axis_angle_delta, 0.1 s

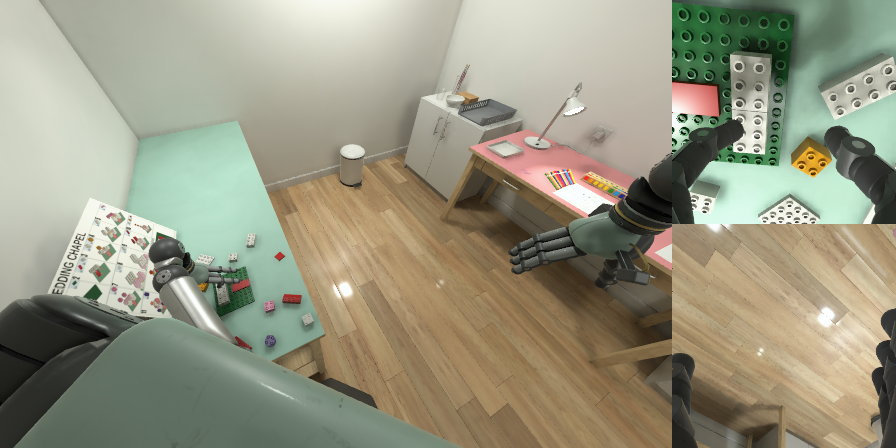R 491 -317 399, 0 0 -100, 0 100 0, 126, tips 0 -75 145, 23 74 147, 0 74 147, -23 74 147. L 290 557 70, 1 -1 -100, -74 67 -1, 58, tips 0 39 145, 23 -103 129, 0 -37 147, -23 -103 129. Base. Head 20 49. Camera 128 27 799, 62 22 -76, 34 -94 0

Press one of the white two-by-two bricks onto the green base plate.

right position: 0.0 0.0 0.0; rotation: 0.20 -0.98 0.00 0.1
left position: -5.1 0.4 1.2; rotation: -0.22 0.70 0.68 0.7; gripper: 5.8; thumb: 0.0 0.0 0.0; index: 0.0 0.0 0.0; middle: 0.0 0.0 0.0; ring: 0.0 0.0 0.0
base: 0.0 0.0 0.0
